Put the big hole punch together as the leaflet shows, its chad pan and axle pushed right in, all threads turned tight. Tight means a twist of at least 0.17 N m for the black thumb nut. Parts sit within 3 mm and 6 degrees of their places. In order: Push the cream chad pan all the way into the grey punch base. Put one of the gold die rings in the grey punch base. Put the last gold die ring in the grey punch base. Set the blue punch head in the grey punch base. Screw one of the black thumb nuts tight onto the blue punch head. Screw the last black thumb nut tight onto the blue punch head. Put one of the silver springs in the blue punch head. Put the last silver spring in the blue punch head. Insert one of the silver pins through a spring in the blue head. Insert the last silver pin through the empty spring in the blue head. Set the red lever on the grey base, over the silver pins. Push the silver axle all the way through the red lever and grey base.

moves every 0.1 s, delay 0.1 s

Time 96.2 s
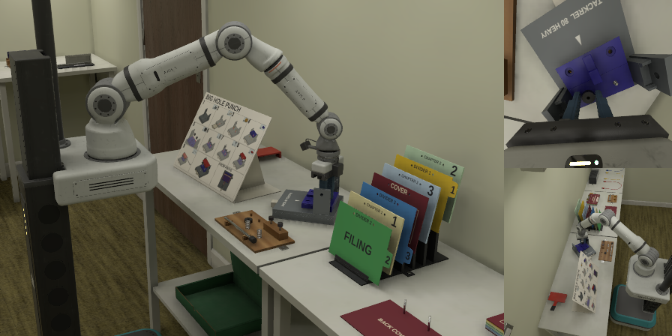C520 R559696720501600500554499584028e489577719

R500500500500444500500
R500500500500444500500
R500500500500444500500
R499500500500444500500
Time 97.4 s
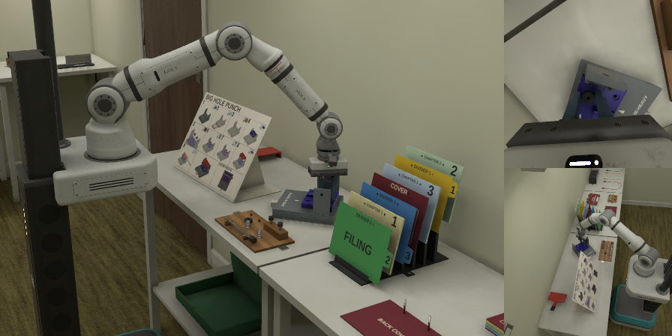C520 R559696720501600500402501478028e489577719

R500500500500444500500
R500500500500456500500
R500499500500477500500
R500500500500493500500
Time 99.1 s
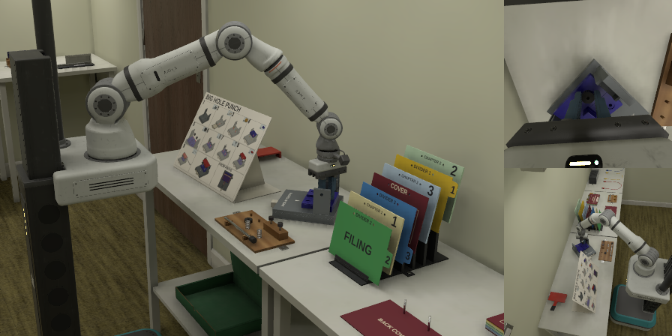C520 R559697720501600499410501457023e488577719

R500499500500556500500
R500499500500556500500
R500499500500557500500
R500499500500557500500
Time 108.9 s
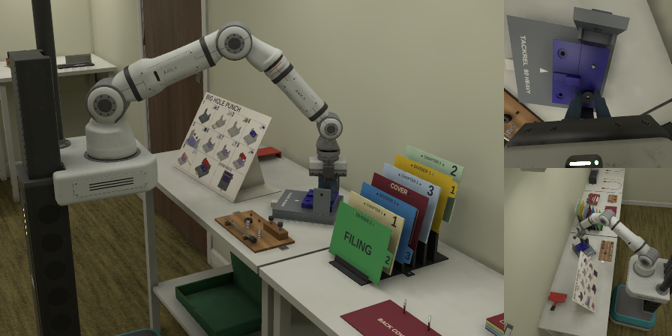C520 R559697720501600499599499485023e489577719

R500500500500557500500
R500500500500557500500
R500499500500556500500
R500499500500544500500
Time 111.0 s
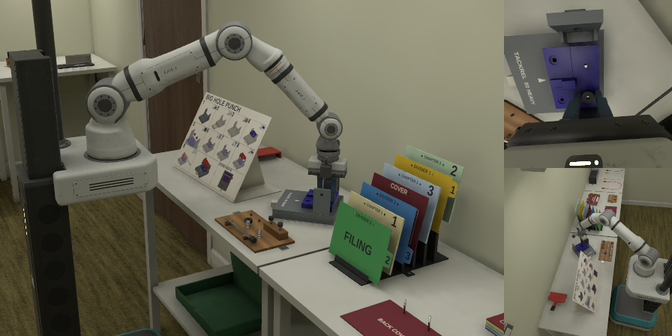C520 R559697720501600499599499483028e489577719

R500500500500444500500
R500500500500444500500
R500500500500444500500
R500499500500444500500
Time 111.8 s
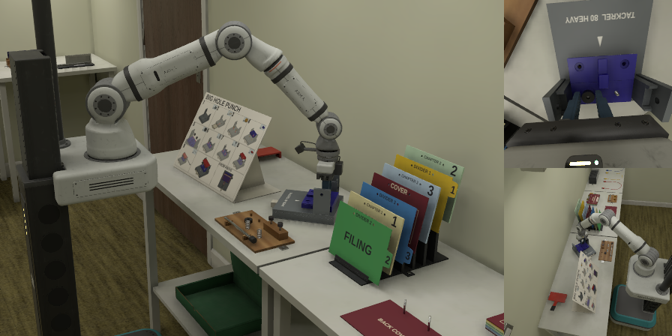C520 R559696720502600500517500598028e488577719

R500499500499444500500
R500500500499444500500
R500500500500443500500
R500500499500443500500
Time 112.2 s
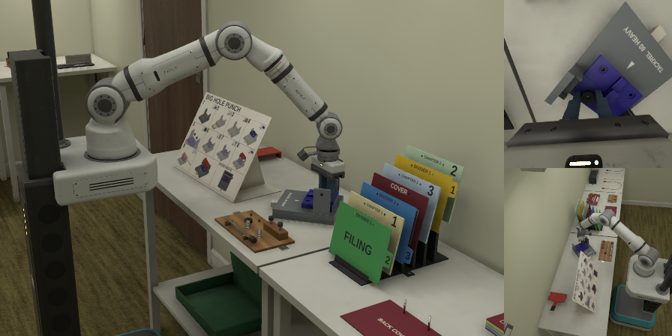C520 R559696720502600499443501582028e488577719

R500499499500444500500
R500499500500444500500
R500500501500444500500
R500500500500456500500
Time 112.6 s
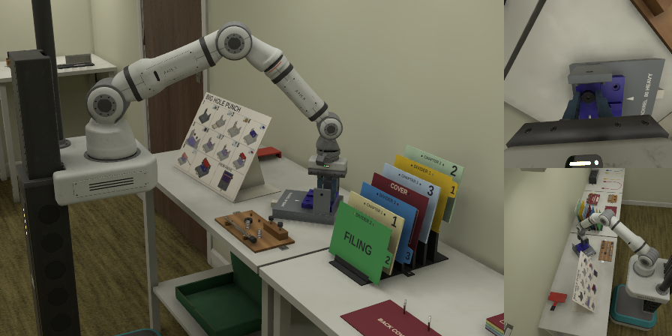C520 R559696720501600500402501517028e489577719

R499500500500476500500
hold
hold
R500499500500501500486
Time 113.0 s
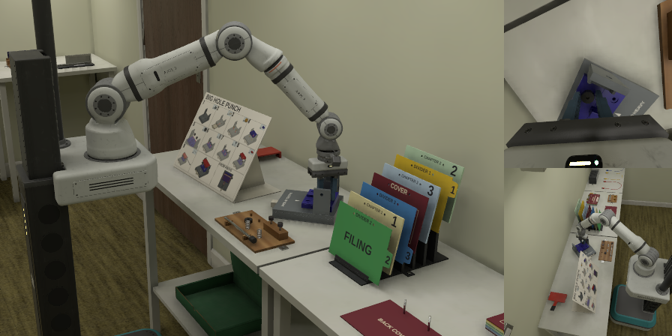C520 R559697720501600500403501476028e489577719

hold
hold
hold
R500500500500511500500
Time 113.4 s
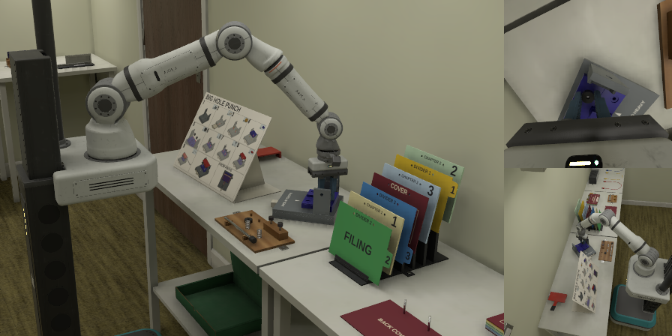C520 R559696720501600500403501477022e489577719

R500500500500531500500
R500500500500548500500
R500500500500554500500
R500500500500554500500
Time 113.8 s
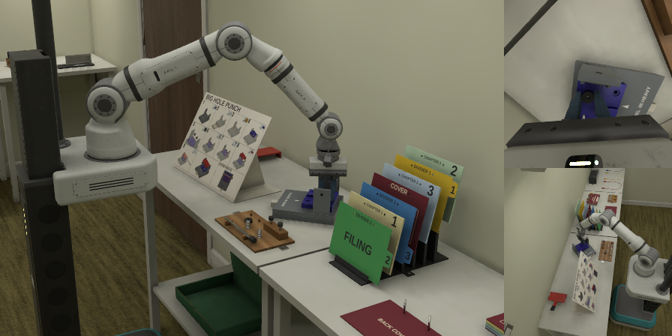C520 R559697720501600500401501514022e489577719

R500500500500554500500
R500500500500554500500
R500500500500555500500
R500500500500555500500
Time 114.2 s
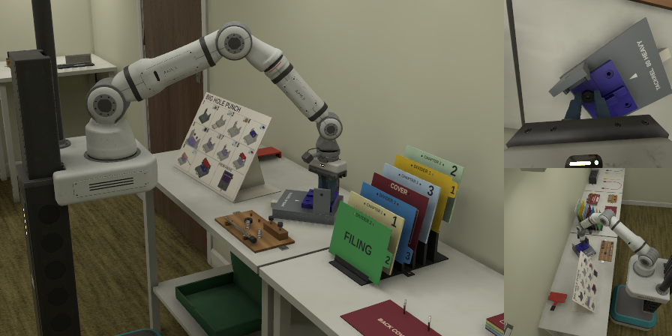C520 R559697720501600500437501578022e489577719

R500500500500554500500
R500500500500554500500
R500500500500555500500
R500500500500555500500
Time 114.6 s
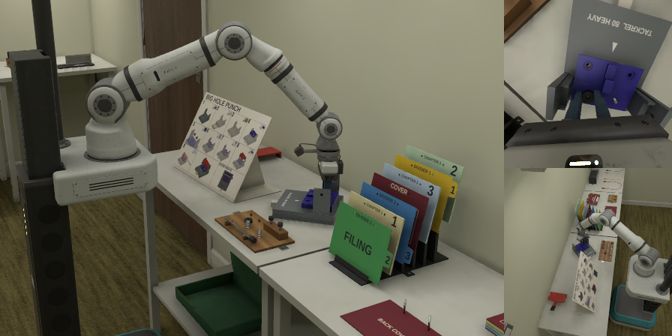C520 R559697720501600500508500600022e489577719

R500500500500554500500
R500500499500554500500
R500500499500554500500
R500500499500555500500
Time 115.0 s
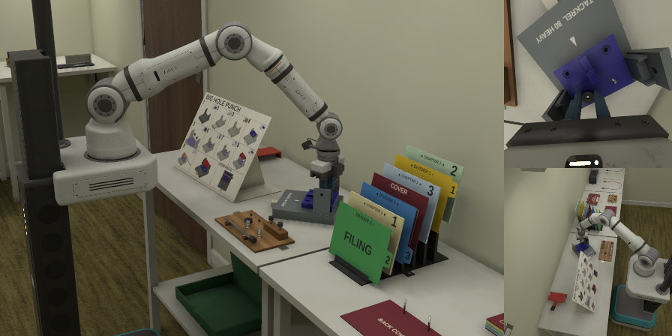C520 R559697720501600499575499566022e489577719

R500500499500555500500
R500500499500555500500
R500500499500554500500
R500500500500555500500
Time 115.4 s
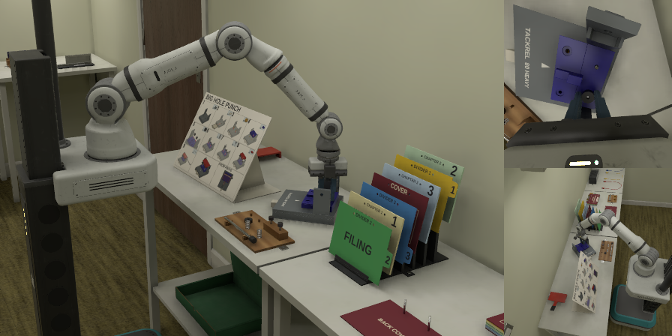C520 R559697720501600499600499496023e489577719

R500500501500555500500
R500500501500544499500
R500500500500524499500
hold
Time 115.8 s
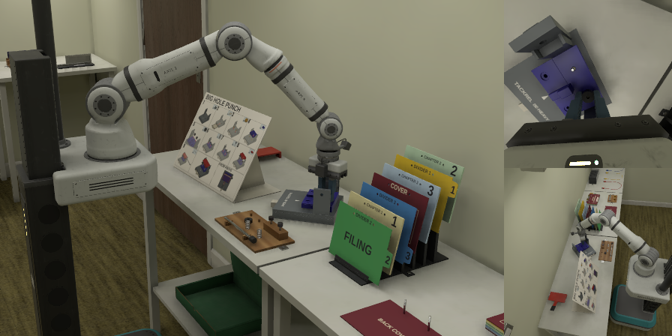C520 R559697720501600499574499433021e489577719

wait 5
R500501499
hold
hold
R500501499500501500510
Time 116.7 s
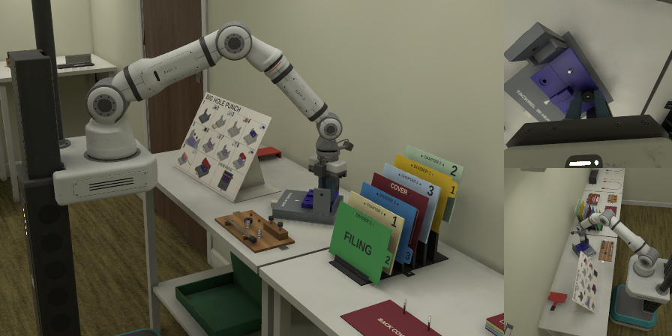C520 R559697720502600500570499428021e489577719

R500501499500501500506
hold
hold
hold
hold
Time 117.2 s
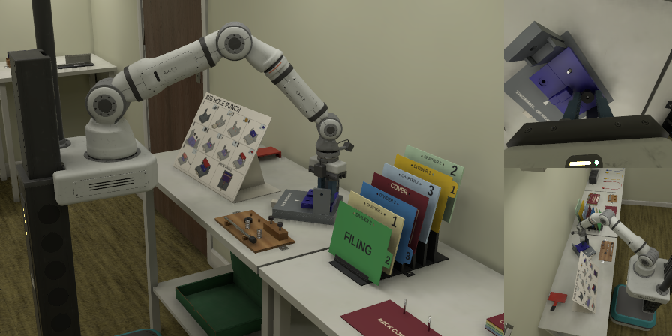C520 R559697720501600500569499428027e489577719

hold
R499486500500497499500
R498472500500493497500
R491463497500489495500
R481466494499485495503
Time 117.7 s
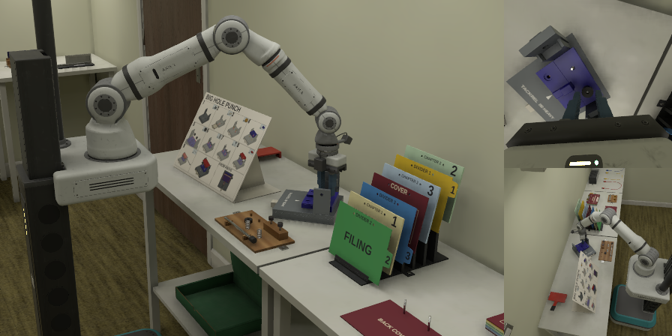C520 R558690720504600500573497432027e486573719

R470473491499482497500
R461481489499481498500
R455490488499482500500
R453496487498482500500
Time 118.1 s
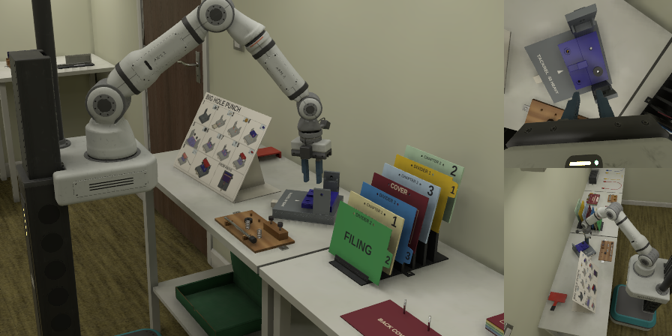C520 R545680716509600500587492452030e477557717

R453501487498481501500
R452504486499481502500
R451507486499482502503
R451510486499482502500
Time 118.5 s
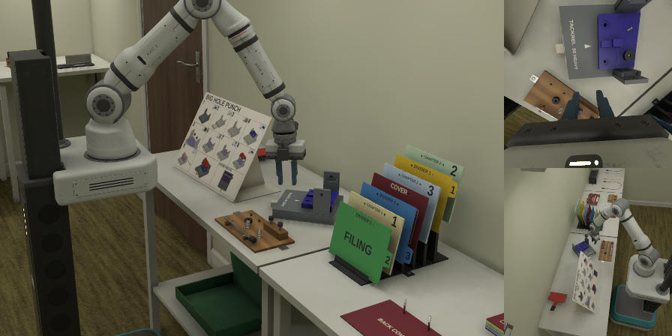C520 R526681711508600500597492477030e468548715

R452514487499481503500
R454518488499481503500
R459526489499482503500
R467532492499483504500
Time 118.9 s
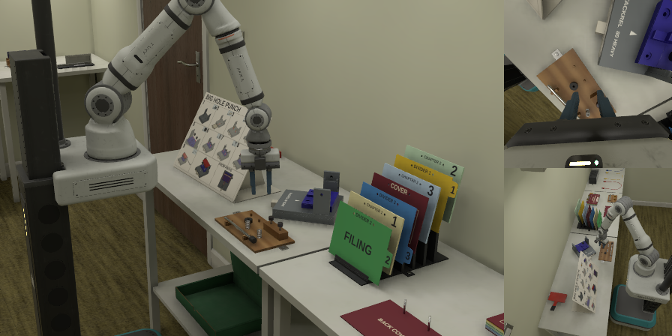C520 R507687706505600500600495503033e465545711

R480532495500487503500
R491527498500491502500
R497516499500495501500
hold
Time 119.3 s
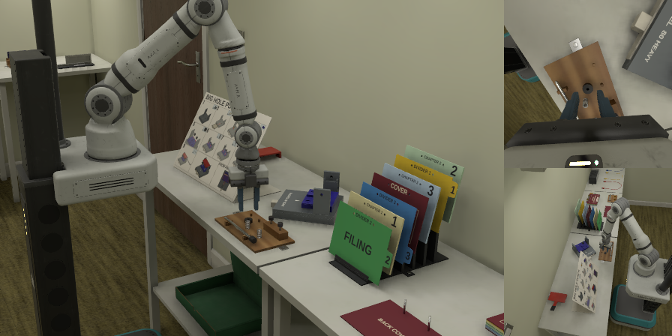C520 R499700704501600500598499520033e471552708

hold
hold
hold
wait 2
R500507500
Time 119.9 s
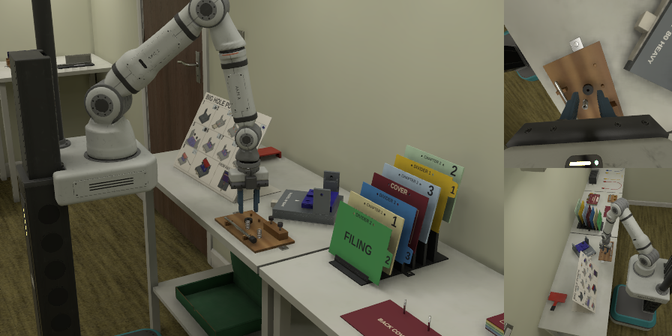C520 R499700704501600500598499521033e472553708

R500515500
R500517500
R501514500
R500511500
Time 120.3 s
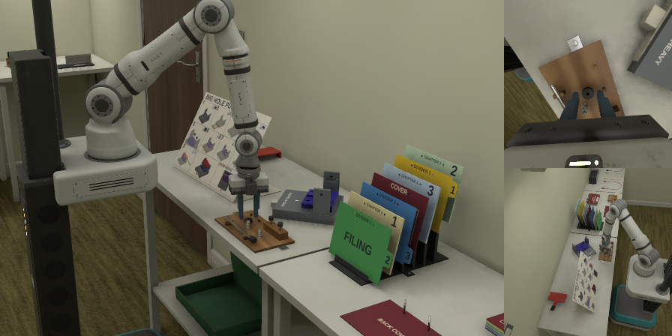C520 R500705704501600500598499521033e475557707

R500509500
R500506500
hold
hold
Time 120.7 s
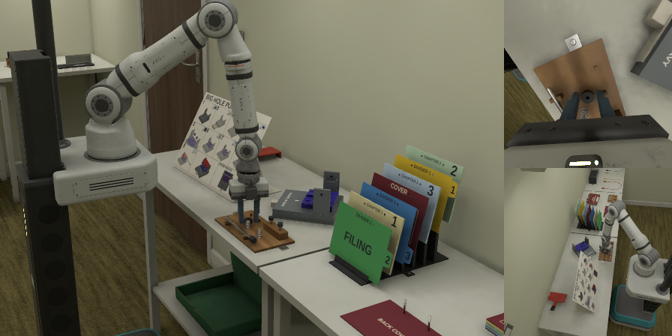C520 R500709705501600500598499521033e478560707

R500499500500500500484
hold
hold
hold
hold
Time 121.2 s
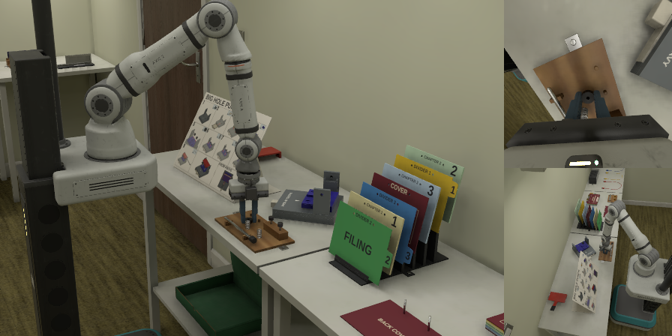C520 R500709705501600500598499521022e478560707

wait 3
R501488500500498500500
R504476502500495500500
R514468507500490499500
R524470512500484499500
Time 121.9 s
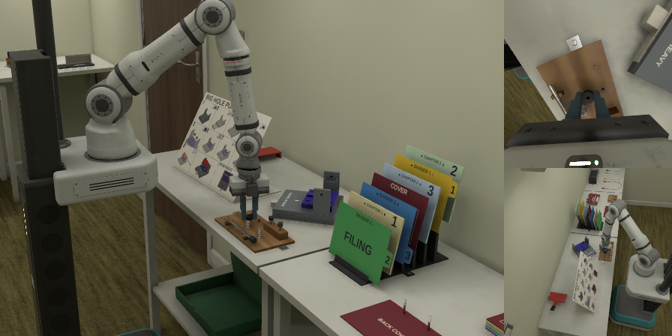C520 R501702705501600500597499525021e473554709

R534476516500481499500
R538482517500480499500
R540488519500481500500
R541491519500481500500
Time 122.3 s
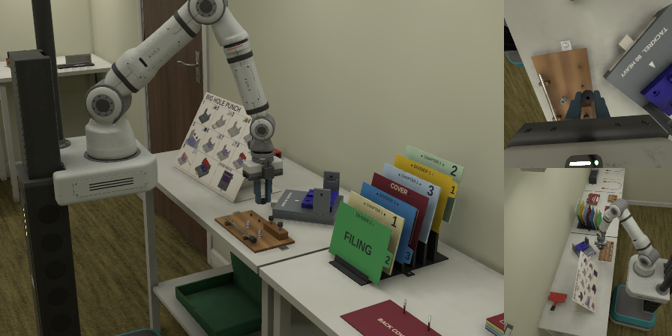C520 R512694710503600500589498546021e471552713

R542494520500480500500
R543495520500480500500
R543496521500481501500
R544497522500481501500
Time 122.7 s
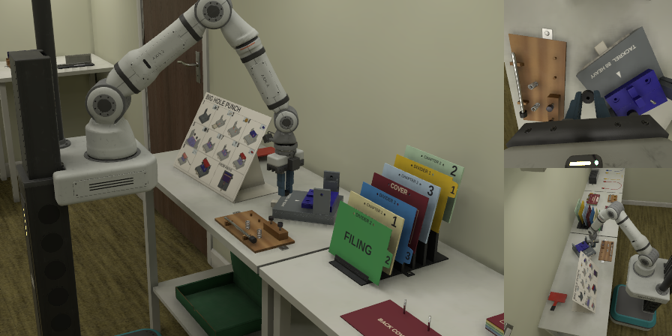C520 R529691718502600500573499569021e475556718

R545498522500481500500
R546498522500480499500
R546498522500480499500
R544499521500482499500
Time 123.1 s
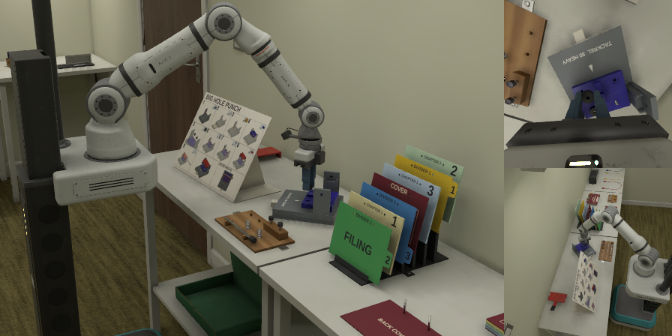C520 R548689727501600500551500586021e482565723

R534505516500486500500
R522509510500491500500
R510507504
R503502502501499499500
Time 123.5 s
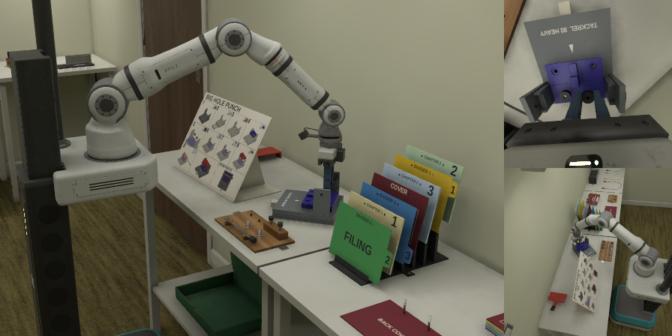C520 R562691733501600499533500595021e488576726

hold
hold
hold
hold
hold
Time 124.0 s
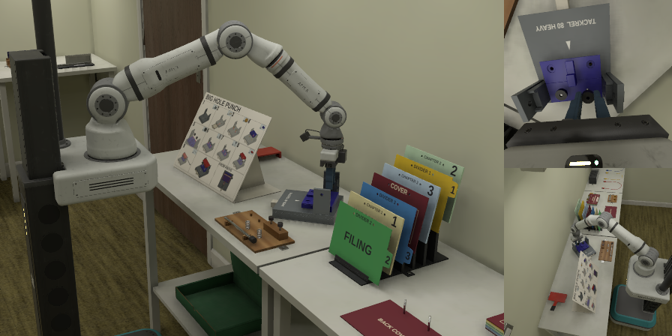C520 R563691734502600500532499595021e488577726

R500504500
R500508500500498500500
R500509500500491500500
R500505500500485500500
R500502500500481500500
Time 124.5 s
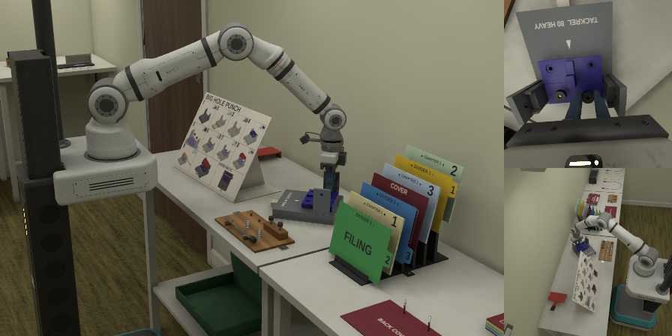C520 R563694734501600500527499596021e489579726

R500501500500481500500
R500502500500481500500
R500502500500482500500
R500501500500488499500
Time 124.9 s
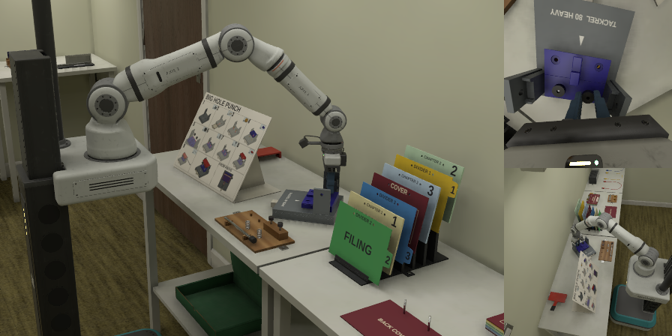C520 R563695734501600500501500600021e489580726

hold
R500499500500499500500
hold
R500500500
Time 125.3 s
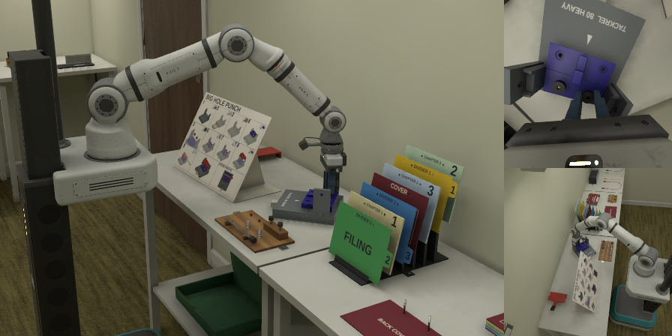C520 R563695734502600500490500600021e489580727

hold
hold
hold
R500500500500481499500
R500500500500462499500
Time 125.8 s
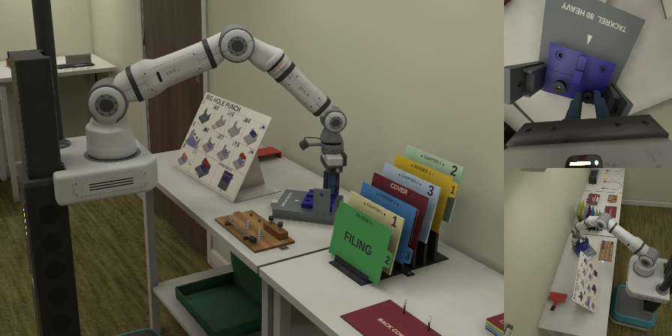C520 R563695734501600500489500599021e489580727

R500499500500452500500
R500499500500451500500
R500500500500451500500
R500500500500451500500
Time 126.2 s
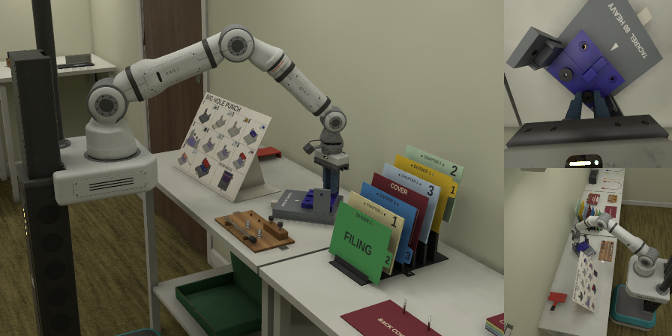C520 R563695734501600500436501577021e489580727

R500500500499451500500
R500500500500454499500
R499502500500470499500
R500503500500491500500
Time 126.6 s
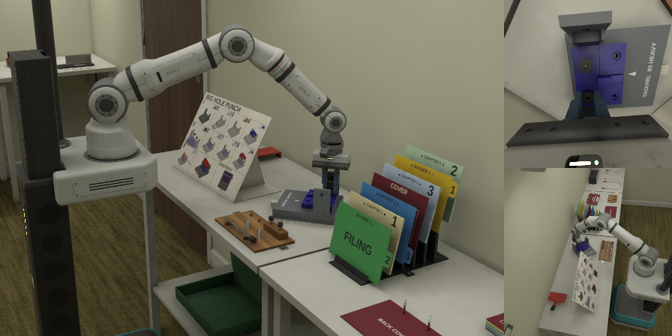C520 R563695734501600500402501521021e489580727

R500502500500520500500
R500502500500542500500
R500502500500554500500
R500502500500556500500
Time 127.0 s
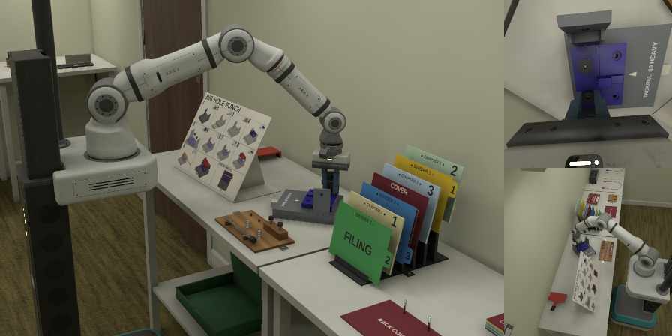C520 R563696734502600500407502537021e490580727

R500502500500557500500
R500502500501557500500
R500502500501557500500
R500502500501557500500
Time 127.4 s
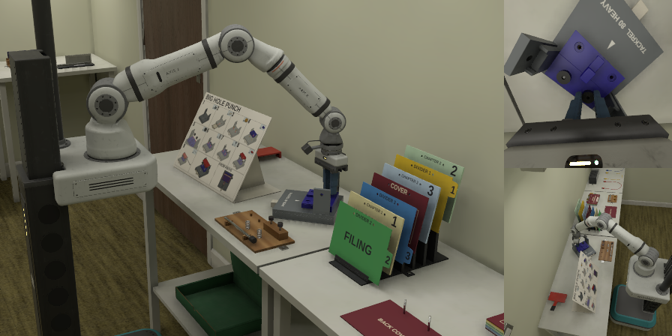C520 R563696734502600500469501595021e490580727

R500502500500557500500
R500502500501557500500
R500502500501557500500
R500502500501557500500
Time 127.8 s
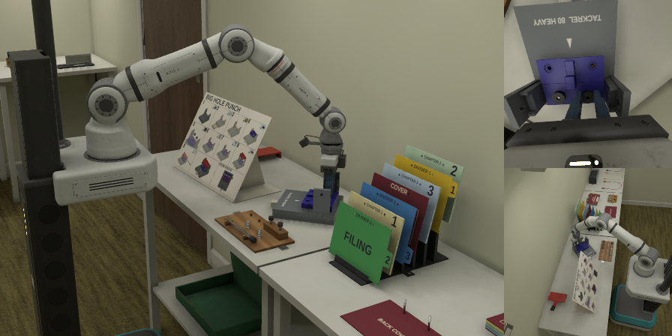C520 R563696734502600500536500593021e490580727

R500502500501557500500
R500501500501557500500
R500501500501557500500
R500501500501557500500
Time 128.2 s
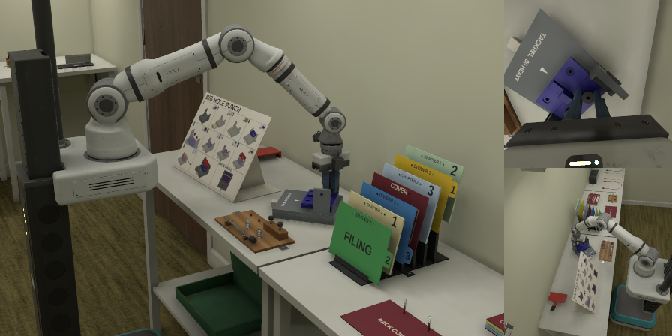C520 R563696734502600500591499541021e490580727

R500501500501557500500
R500501500500557500500
R500501500500556500500
R500501500501556500500
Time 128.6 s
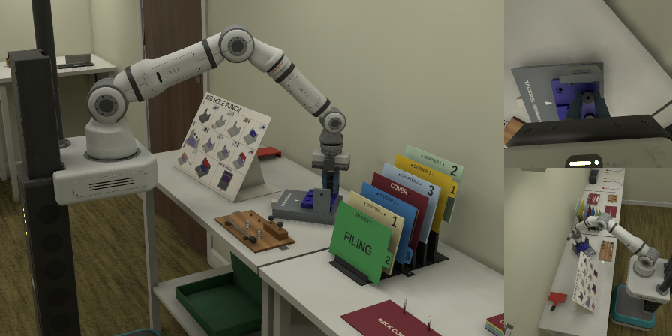C520 R563696734502600500593498463021e490580727

R500501500501556500500
R500501500500553500500
R500501500500534500500
R500501500500514500500
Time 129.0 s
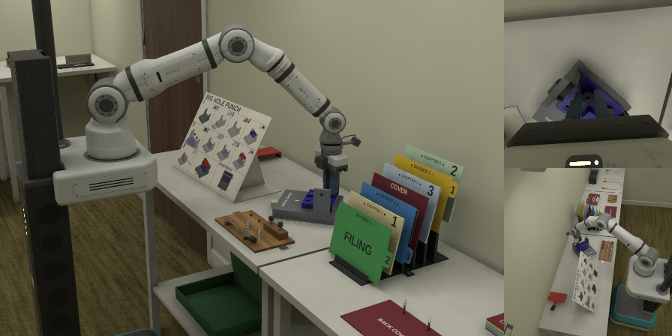C520 R563696734502600500541499409021e490580727

hold
hold
R500501500500500500510
R500501500500500500506
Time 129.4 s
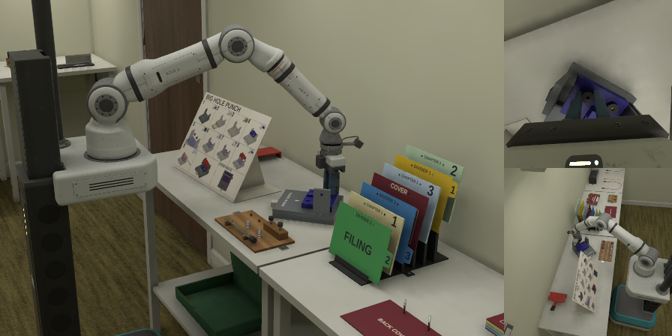C520 R563696734502600500529499404021e490580727

hold
hold
R500500500500496500500
R500500500500478500500
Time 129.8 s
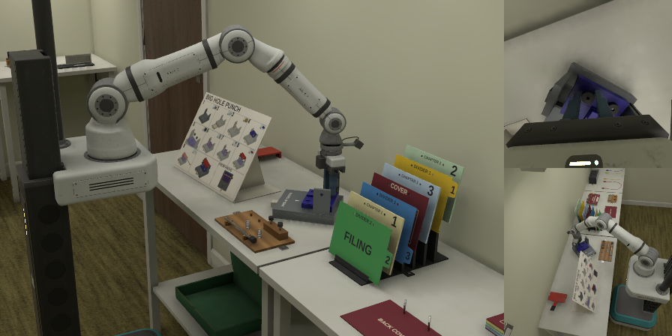C520 R563696734502600500530499404027e490580727

R500500500500457500500
R500499500500446500500
R499499500500444500500
R500500500500444500500
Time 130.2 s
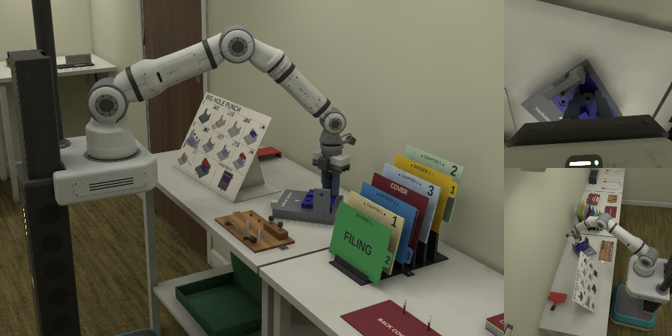C520 R563696734502600500577499436027e490580727

R500500500500444500500
R500500500500444500500
R499500500500444500500
R499500500500444500500
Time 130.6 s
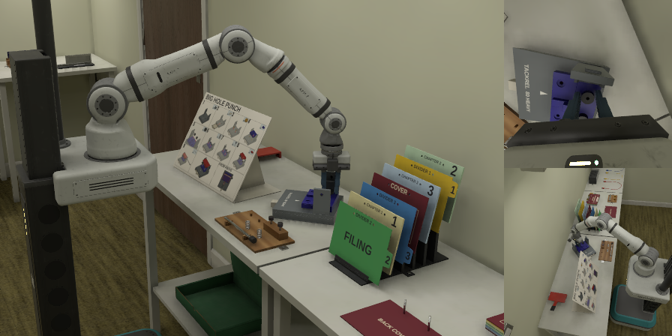C520 R563696734502600500600498509027e490580727

R500500500500444500500
R500499500500444500500
R500500499500444500500
R500500499500443500500
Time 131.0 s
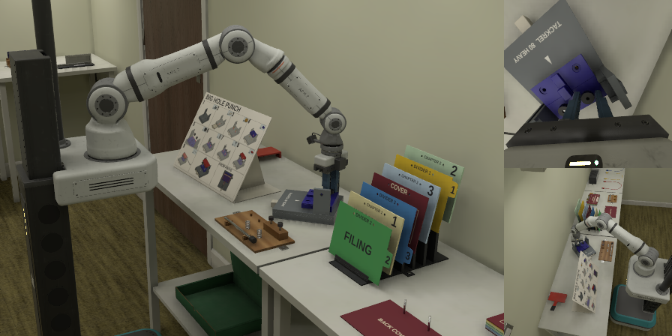C520 R563696734501600500564499577027e490581727

R500500500500443500500
R500499500500444499500
R500499500500444499500
R500500500499444500500
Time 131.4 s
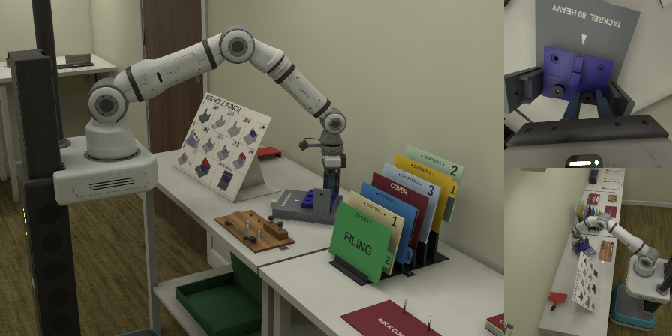C520 R563696734502600501491500600027e490581726

R500500500499444500500
R500500500500444500500
R499499500500444500500
R499500500500444500500
